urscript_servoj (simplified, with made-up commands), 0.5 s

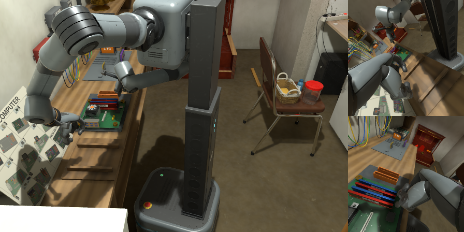R joints -19 -1 -62 104 -52 -109 133, 308 -28 97, 26 7 -96, 15 -99 -3, 0, tips 35 47 86, 23 36 119, 6 44 75, -13 40 67. L joints 9 114 -49 122 147 -44 -110, 287 381 157, 0 0 -100, 1 100 0, 16, tips 17 -24 108, 26 -69 109, 6 -44 75, -13 -40 66. Torso joints 763. Base. Camera -325 1048 872, 25 -76 -60, -95 -31 0
right: servoj([-0.3236, -0.0144, -1.0808, 1.8080, -0.9035, -1.9022, 2.3156])
right: rq_move(255)
right: set_thumb([0.035, 0.047, 0.086])
right: set_index([0.023, 0.036, 0.119])
right: set_middle([0.006, 0.044, 0.075])
right: set_ring([-0.013, 0.040, 0.067])
left: servoj([0.1529, 1.9981, -0.8573, 2.1288, 2.5735, -0.7756, -1.9215])
left: rq_move(213)
left: set_thumb([0.017, -0.024, 0.108])
left: set_index([0.026, -0.069, 0.109])
left: set_middle([0.006, -0.044, 0.075])
left: set_ring([-0.013, -0.040, 0.066])
set_torso([0.763])
set_base([0.000, 0.000, 0.0000])

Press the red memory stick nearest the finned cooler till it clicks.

right: servoj([-0.2625, 0.0725, -1.1150, 1.8434, -0.8648, -1.8204, 2.1168])
right: set_thumb([0.029, 0.042, 0.082])
right: set_index([0.024, 0.051, 0.125])
left: rq_move(212)
left: set_middle([0.006, -0.044, 0.074])
